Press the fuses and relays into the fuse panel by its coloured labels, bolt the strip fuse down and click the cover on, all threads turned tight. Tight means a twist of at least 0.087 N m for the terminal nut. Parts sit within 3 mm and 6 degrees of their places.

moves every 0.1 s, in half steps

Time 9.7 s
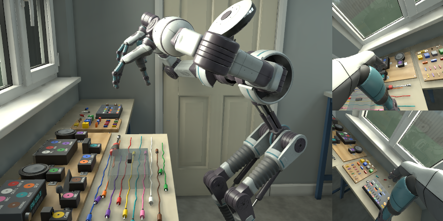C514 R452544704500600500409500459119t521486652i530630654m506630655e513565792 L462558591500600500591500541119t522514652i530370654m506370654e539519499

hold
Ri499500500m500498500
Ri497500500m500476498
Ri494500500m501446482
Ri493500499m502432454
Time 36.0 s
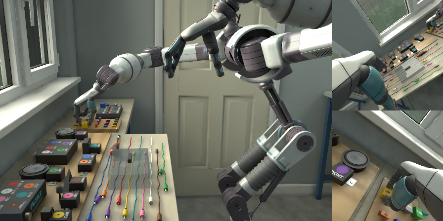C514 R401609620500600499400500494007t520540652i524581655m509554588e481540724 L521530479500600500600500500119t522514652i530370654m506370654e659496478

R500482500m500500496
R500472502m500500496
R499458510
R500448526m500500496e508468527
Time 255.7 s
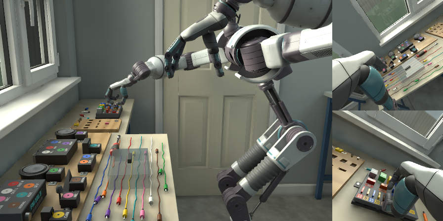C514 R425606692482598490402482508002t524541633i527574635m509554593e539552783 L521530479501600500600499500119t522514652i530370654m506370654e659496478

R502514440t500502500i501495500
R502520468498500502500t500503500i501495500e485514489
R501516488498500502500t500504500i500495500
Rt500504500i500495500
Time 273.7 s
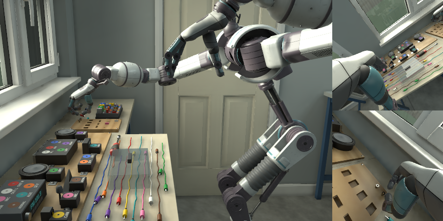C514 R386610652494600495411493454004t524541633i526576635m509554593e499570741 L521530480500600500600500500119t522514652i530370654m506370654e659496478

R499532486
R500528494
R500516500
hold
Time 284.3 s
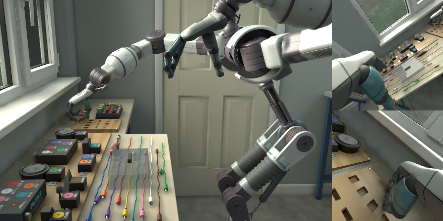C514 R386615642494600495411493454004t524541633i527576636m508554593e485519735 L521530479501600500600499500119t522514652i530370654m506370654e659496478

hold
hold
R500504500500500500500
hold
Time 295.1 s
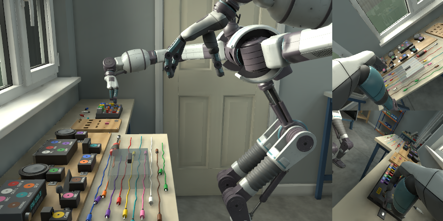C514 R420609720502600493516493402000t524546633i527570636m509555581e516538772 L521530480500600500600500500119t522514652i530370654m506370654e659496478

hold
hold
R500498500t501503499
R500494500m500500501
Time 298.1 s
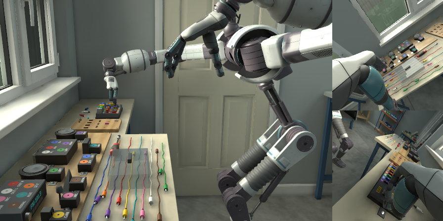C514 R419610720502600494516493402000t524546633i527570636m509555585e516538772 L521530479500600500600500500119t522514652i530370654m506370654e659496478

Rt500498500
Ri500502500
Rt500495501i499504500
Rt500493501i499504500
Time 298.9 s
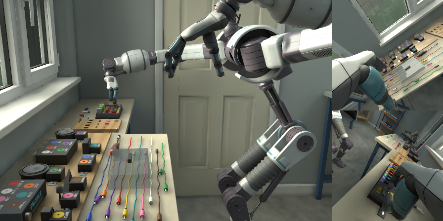C514 R420610720502600494516493402005t524539632i526575636m509555585e516538772 L521530479500600500600500500119t522514652i530370654m506370654e659496478

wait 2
Rt500499501
Rt500500501
Rt500501501
hold
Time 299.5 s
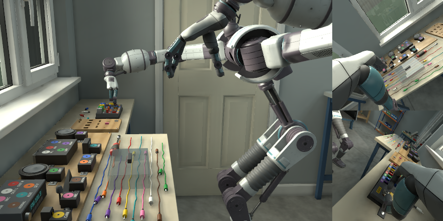C514 R420609720502600494516493402006t524539633i527575636m509555585e516538772 L521530479500600500600500500119t522514652i530370654m506370654e659496478

Rt500501501
R500502500
Rt501500501
hold
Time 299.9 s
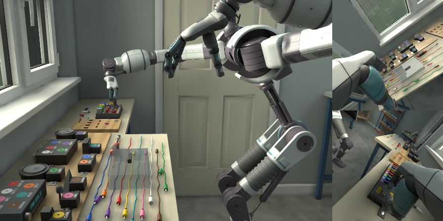C514 R420609720502600494516493402004t524541633i527575636m509555585e516538772 L521530479500600500600500500119t522514652i530370654m506370654e659496478

hold
R500500500
R500498500
R500492500
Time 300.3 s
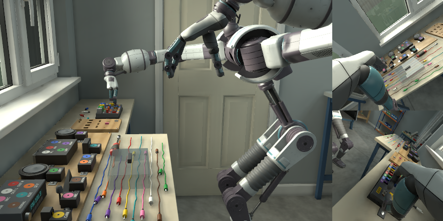C514 R420609720502600494516493402004t524540634i527575636m509555585e516538772 L521530479500600500600500500119t522514652i530370654m506370654e659496478

R500482500t500500499
R498474500500512500500t500501499m500500503
R498470498500530500500m500500505e529482524
R498476498500556500500m500500506e556478542
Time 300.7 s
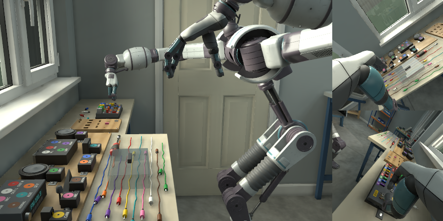C514 R419604720501600494501494400004t525541633i527576636m509554589e519536774 L521530479501600500600499500119t522514652i530370654m506370654e659496478

R496488496498580502500m500500505e577478553
R498496494498586502500
R499496490498578502500
R499500490498570502500
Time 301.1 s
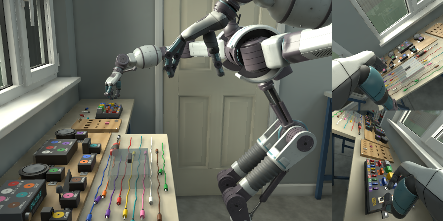C514 R419603718498600494445494417004t525541633i527576636m509554592e533532784 L521530480500600500600500500119t522514652i530370654m506370654e659496478

R497500490500564502500
R499498490500556502500e525474514
R499498490500552504500
R499498490500550502500
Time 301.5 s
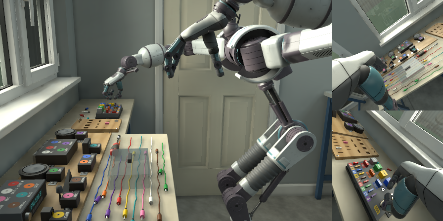C514 R418603716495600495416494447004t525541633i527576636m509554592e539527787 L521530479500600500600500500119t522514652i530370654m506370654e659496478

R499500490500552502500e510506505
R497500488500554502500e502524500
R497500488500554502500e500540498
R497498488500552502500e489538491
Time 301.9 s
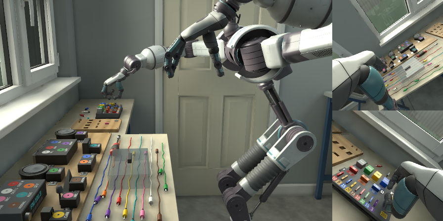C514 R417602714493600497402493483004t525541633i527576636m509554592e539531787 L521530479500600500600500500119t522514652i530370654m506370654e659496478

R497500490502548500500e481526489
R497500492502536500500
R498500494502520500500
hold
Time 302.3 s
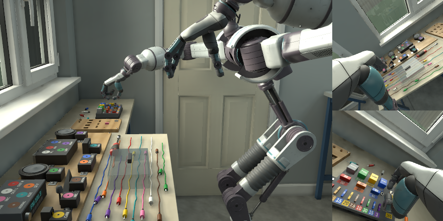C514 R417602712493600499400493505004t525541633i527576636m509554592e536535785 L521530479501600500600499500119t522514652i530370654m506370654e659496478

hold
hold
hold
Ri504489502
hold
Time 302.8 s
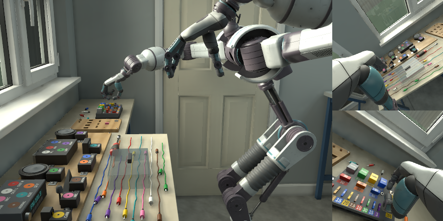C514 R417602712493600499400493505001t525541633i529571638m509554592e536535785 L521530479500600500600500500119t522514652i530370654m506370654e659496478

Ri503488501
Ri500488500
Ri499488500
Ri499488499
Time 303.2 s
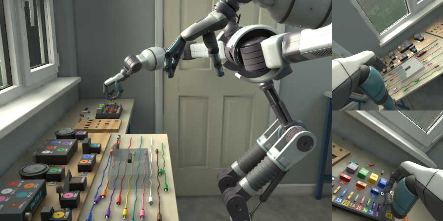C514 R417602712493600499400493505000t525541633i530557639m509554592e536535785 L521530479500600500600500500119t522514652i530370654m506370654e659496478

Ri499492501
Ri500496502
Ri500499503
Ri501502505
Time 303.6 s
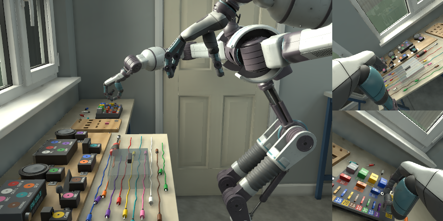C514 R417602712493600499400493505000t524539634i529554643m509554592e536535785 L521530479500600500600500500119t522514652i530370654m506370654e659496478

Ri500503505
Rt500502499i500504505
R498500500500502500500i500506505
R498504502500518500500i500507505
R496506500500536500500i501507505
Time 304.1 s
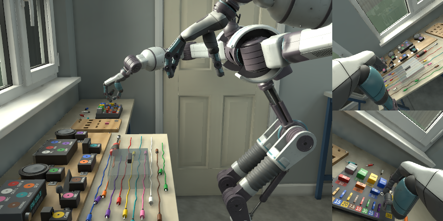C514 R417603713493600499401493510000t524541633i529561650m509554592e535535785 L521530480500600500600500500119t522514652i530370654m506370654e659496478

R494508498500548500500i501507504
R494510498500556500500e452510471
R494512498502558500500i500502501
R494514498502554500500
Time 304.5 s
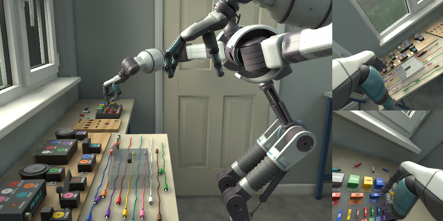C514 R416605712493600501412493547000t524541633i530568654m509554592e526538779 L521530479501600500600499500119t522514652i530370654m506370654e659496478

R498520498502536500500
R498524500502516500500
R500518500
R502512500
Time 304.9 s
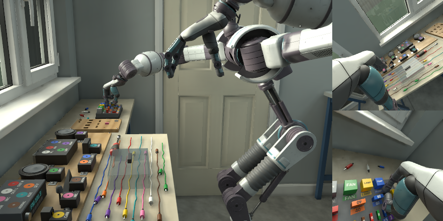C514 R415608712493600502421493561000t524541633i530567654m509554592e522541776 L521530479500600500600500500119t522514652i530370654m506370654e659496478

Ri500502501
Ri499503501
R500512500
Ri499504501
hold
Ri501505502
Ri502506502
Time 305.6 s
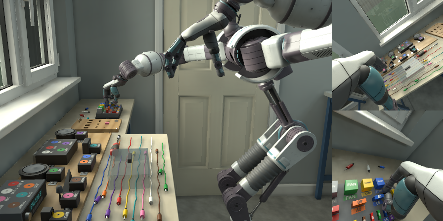C514 R415608712492600503421492561000t524541633i529568654m509554592e522541776 L521530479500600500600500500119t522514652i530370654m506370654e659496478

R502506502
R500498502i502507502
R498490500
R500482500500496498500i500501500e500486502
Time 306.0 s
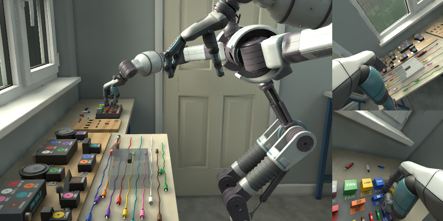C514 R415607712493600503421493561002t524541633i531574656m509554592e522541776 L521530480500600500600500500119t522514652i530370654m506370654e659496478

R502482500500478500500i499496499e519482515
R504488502500458500500i499495498e540484529
R506494504500448500500i499496499e550488533
R504494506500446500500
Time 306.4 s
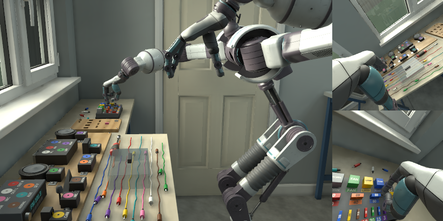C514 R416604712493600502408493539000t524541633i530569655m509554592e528538780 L521530479500600500600500500119t522514652i530370654m506370654e659496478

R502494506498450500500
R502496502498458500500
R502498502498474502500
R500498502
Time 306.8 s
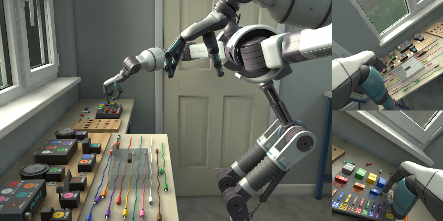C514 R416603713493600500401493510000t524541633i530569655m509554592e535536784 L521530479500600500600500500119t522514652i530370654m506370654e659496478

hold
hold
R506510496500500508500
R512518495501500514500
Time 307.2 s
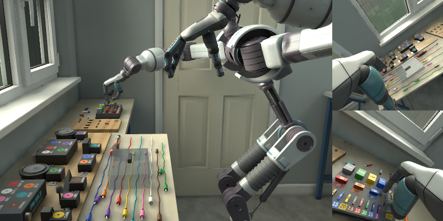C514 R416604713490600499401490510000t524541633i530569655m509554592e536537785 L521530479500600500600500500119t522514652i530370654m506370654e659496478

R512522497499500512500
R504518498500500506500e506504502
R500514500e502498502
R500510500
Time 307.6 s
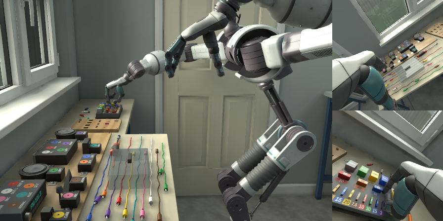C514 R417607712484599499402484510000t524541633i530568655m509554592e538538786 L521530480500600500600500500119t522514652i530370654m506370654e659496478

hold
hold
R500510502
R498510506i499501499
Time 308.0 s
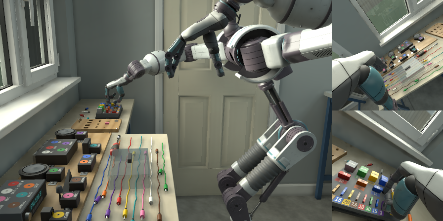C514 R417607712484599499402484510000t524541633i530568655m509554592e538538786 L521530479500600500600500500119t522514652i530370654m506370654e659496478

R497510510
R495510512i499502500
R495508516i500502501
R495508516i501502502
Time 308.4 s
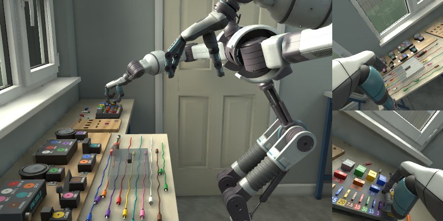C514 R416607715484599499402484510000t524541633i529568654m509554592e539538786 L521530479500600500600500500119t522514652i530370654m506370654e659496478

R495508514i502499501
R497508510i502498501
R498506506i502499501
R500504502i500501501
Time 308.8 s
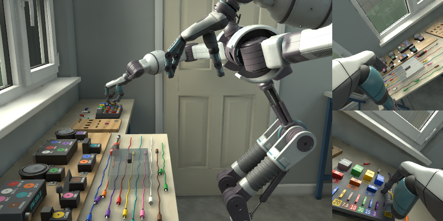C514 R416607717484599499402484510000t524541633i531566655m509554592e539538787 L521530479500600500600500500119t522514652i530370654m506370654e659496478

R500498502i499503501
R500490502500500498500i497505500
R492484505501500490500i497504499
R486482507501500484500i499501499
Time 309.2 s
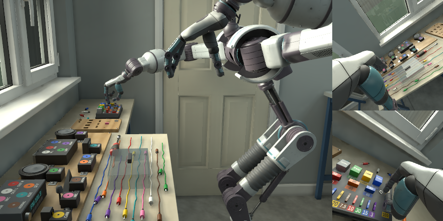C514 R415605718489599499401489510001t524541633i528570655m509554592e539537786 L521530480500600500600500500119t522514652i530370654m506370654e659496478

R488488503499500488500i501499500
R496496502
Ri501498500
hold
